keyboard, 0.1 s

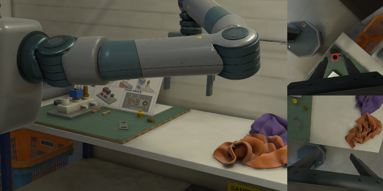R 142 275 1298, 0 100 0, 86 0 -51, 128. L -445 429 1669, 0 100 0, -30 0 96, 62. Base. Camera 495, 1 23 97, 100 -4 0

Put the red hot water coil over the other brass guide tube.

L> f3
